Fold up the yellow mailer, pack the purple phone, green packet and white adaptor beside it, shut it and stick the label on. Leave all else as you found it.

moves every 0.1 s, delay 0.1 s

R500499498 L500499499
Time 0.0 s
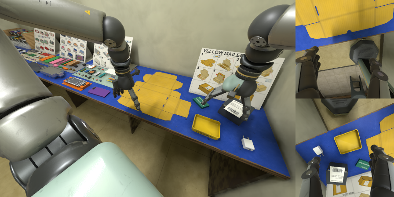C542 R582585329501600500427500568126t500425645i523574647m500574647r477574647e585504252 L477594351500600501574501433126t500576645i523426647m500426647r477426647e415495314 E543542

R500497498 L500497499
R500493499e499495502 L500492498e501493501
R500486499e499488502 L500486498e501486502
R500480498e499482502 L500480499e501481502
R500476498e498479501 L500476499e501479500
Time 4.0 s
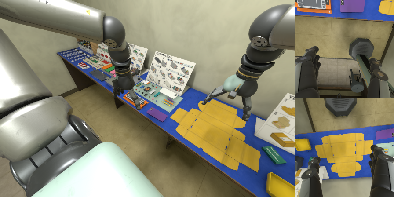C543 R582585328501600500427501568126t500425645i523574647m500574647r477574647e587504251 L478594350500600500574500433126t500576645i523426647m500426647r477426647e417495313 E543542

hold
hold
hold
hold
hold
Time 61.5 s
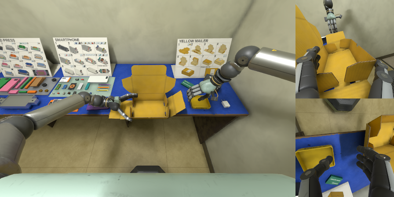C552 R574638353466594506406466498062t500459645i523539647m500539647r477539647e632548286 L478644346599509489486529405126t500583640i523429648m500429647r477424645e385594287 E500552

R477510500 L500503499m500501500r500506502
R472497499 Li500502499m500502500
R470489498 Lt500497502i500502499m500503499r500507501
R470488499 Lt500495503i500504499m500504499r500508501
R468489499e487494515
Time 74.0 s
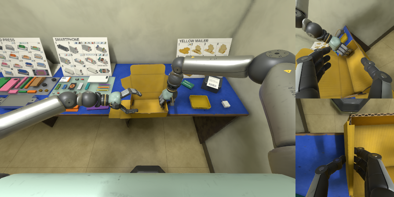C552 R534655357492600499400492494004t500496642i523519645m500518645r477517645e593552317 L488623339592532521480587454077t500551645i523456647m500457647r477456647e369582272 E500552

L526502488533504511500t500501500m500501500
Ri500492497r500489496 L527502487533504512500t500497500i500504500m500504500r500504500
L526502488532505512500t500500499i500501500m500501500r500501500
L527502488532505513500t500496500
L530503490531505513500t500500499
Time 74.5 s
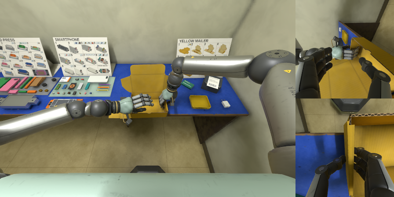C552 R534655357492600499400492494004t500496642i523518645m500518645r477517645e593552317 L502624334587535534459590513069t500546645i523459647m500459647r477460647e373588275 E500552

L534504493529505513500t500497500i500502500m500502500r500501500e522520518
L540508498526505511500t500499500i500499500m500500499r500499500e530524523
L546510502523505510500i500501500r500499500e538528524
Rt500513494 L549513504521504509500t500498500i500499500m500499500e543529523
L545513505518504507500
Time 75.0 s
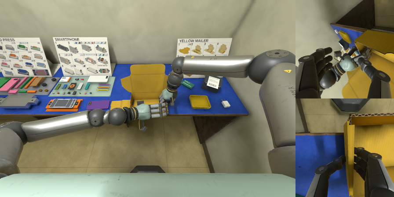C552 R534655357492600499400492494004t500496642i523518645m500518645r477517645e593552317 L523628333584535543445562557067t500544645i523460647m500460646r477459647e391602287 E500552

L532514504513503505500
L518513504507501503500
L507511502503500501500
L502509501
L499508500500500500500
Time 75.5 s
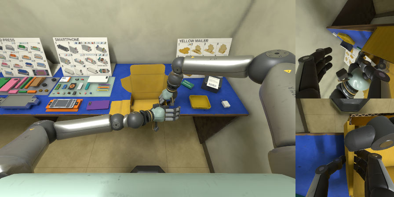C552 R534654357492600499401492493004t500496642i523519645m500518645r477517645e593552317 L535636335583533545444547568066t500543645i523459647m500459647r477459647e400608289 E500552

L500507499
L500506499
L500507499t500501500
L500507499
Lt500504500
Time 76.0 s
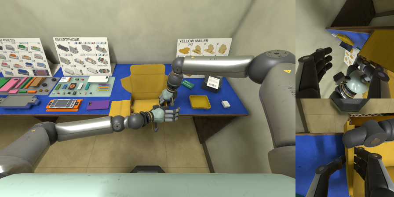C552 R534655358493600499400493494004t500496642i523519645m500518645r477517645e593552317 L535638336583532546444546569063t500540645i523459647m500459647r477459647e401609289 E500552

L500506498
Lt500505501
Ri500491497m500493499 Lt500506501
Lt500507501
hold
L500507499t500507500
L500508499t500508500
L500509499
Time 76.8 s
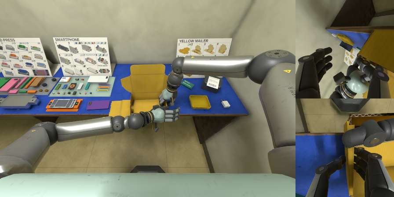C552 R534654358492600499400492494004t500496642i523518645m500518646r477517645e593552318 L535638336583532546444546569063t500540645i523459647m500459647r477459647e401609289 E500552

L500510498t500509500
L500511498t500510500
Lt500511500
L500511499
Lt500512500
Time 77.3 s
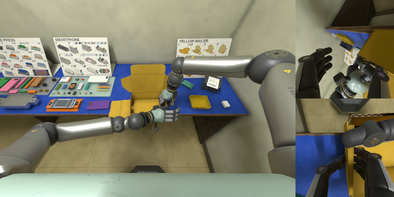C552 R534655358493600499400493494004t500496642i523518645m500518646r477517645e593553318 L535638336583532546444545569063t500540645i523459647m500459647r477459647e401610289 E500552

hold
Lt500513501
Lt500514501
hold
Lt500514500
Rt500512494i500490496 L499512499t500515500
L499513499
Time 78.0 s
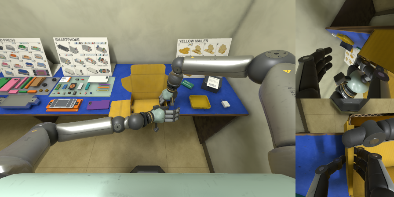C552 R534655358493600500400493494004t500496642i523518645m500518646r477517645e593553318 L536638336583532547444545569064t500541645i523459647m500459647r477459647e401610289 E500552

L498514499
L497515499t500516500
Lt500516499
Lt500517499
hold
L498515499t500518499
hold
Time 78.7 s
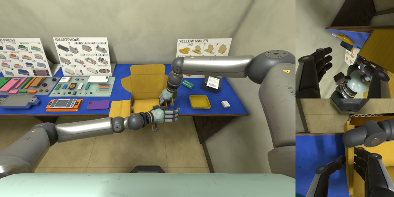C552 R534655358493600500400493494004t500496642i523518645m500518646r477517645e592553318 L535638336583531546444545570064t500541645i523459647m500459647r477459647e401610289 E500552

Lt500518499
Lt500519499
hold
Lt500508501i500502500m500502500r500502500
L497511500t500499501i500505500m500505500r500505500
R501503499 L497506500t500497500
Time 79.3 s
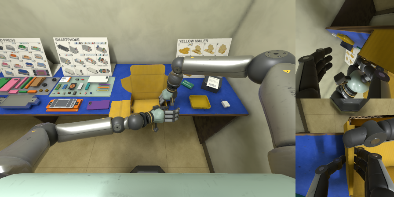C552 R534655358493600499400493494004t500496642i523518645m500518646r477517645e592553318 L535638336583531546444545570060t500539645i523461647m500461647r477461647e400610289 E500552

Rt500511495 L495496498495500500500t500496500i500505500m500505500r500505500
R501502499 L489486496495500500500t500499500i500501500m500501500r500501500
R501501498 L477479495493499500500t500495500i500502500m500502500r500502500
L465480495491499500500t500492498i500504499m500504499r500504499e468472497
R501501499 L455482494490498501500t500499500i500502500m500502500r500501500e462465492
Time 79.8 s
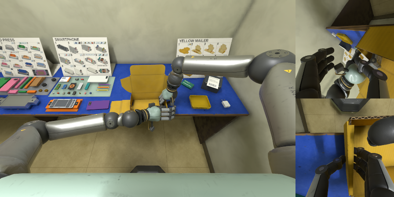C552 R534654357493600499400493494004t500496642i523518645m500518646r477517645e593552317 L525631334582537544443551564050t500533645i523466647m500466647r477466646e391602287 E500552

R501500499 L451484494489498501500i500501500m500501500r500501500
L449488493487498500500
L449494493486498500500r500501500
Rt500512494i500489495m500492497 L449499493486498499500
L449502493485498497500t500501500
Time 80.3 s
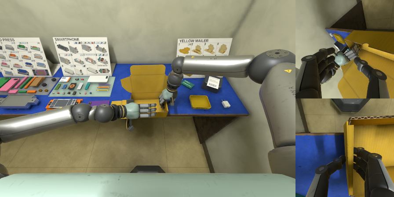C552 R534654357493600499400493494004t500496642i523518645m500518646r477517645e593552317 L498627330580546538440564548050t500534645i523466647m500467647r477467646e371583275 E500552

L447504493484497497500
L449505492485497498500
L450504493486497498500
L454504493486497498500
L467503495489498498500
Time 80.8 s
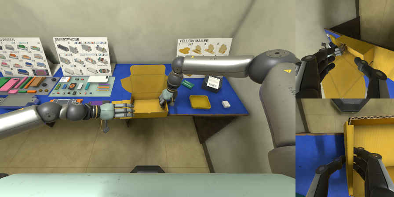C552 R534654357493600499400493494004t500496642i523518644m500518646r477517645e593552317 L470629326581552529442578524050t500534645i523466647m500467647r477467646e360568256 E500552

L479502497493499499500
L491501499
L498500499
hold
hold
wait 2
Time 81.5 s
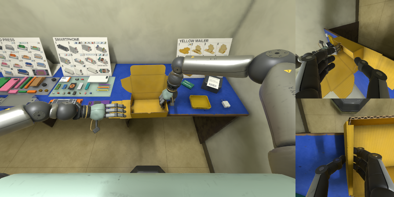C552 R534654357493600499400493494004t500496642i523518644m500518646r477517645e593552317 L464629326581553527442579519050t500534645i523466647m500467647r477467646e359565253 E500552

hold
L502499499
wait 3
Rt500506498i500494498m500496499r500494498 L494503500498499500500
Rt500501500i500499500m500499500r500499500 L485507502495498499500
Rt500499500i500501500m500501500r500501500 L472513506490497499500
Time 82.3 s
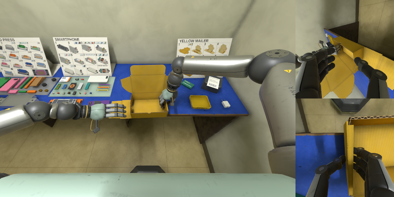C552 R534654357493600499400493494005t500496643i523519645m500518646r477517645e593552317 L462630326581553526442580516050t500534645i523466647m500467647r477467646e358565252 E500552

L463517508487496498500
R500501499500500499500t500499500i500501500m500501500r500501500 L459519509486496498500
R499500498t500499500m500501500 L460519508486496499500
R498499498501501498500t500494500i500505500m500505500r500505500 L470515506489496499500
R497499498501501497500t500483501i500510501m500509500r500509500 L481509503493497499500
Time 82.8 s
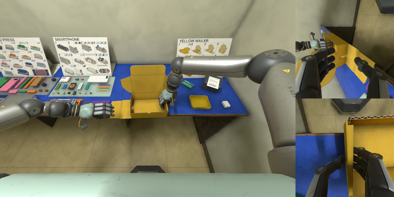C552 R534655357494600499400494494009t500493643i523521645m500520646r477519646e592552317 L442640330581556520445583493050t500534645i523466647m500467647r477467646e358564251 E500552

R496499498500501497500t500474501i500513502m500512501r500512501 L491504500497499500500
R496498498500501497500i500514501m500513501r500513501
R495499498500501497500t500483501i500514501m500513501r500513501
R493500498500500497500t500487501i500513500m500512500r500513500
R492501498500500497500i500508500m500507500r500508500
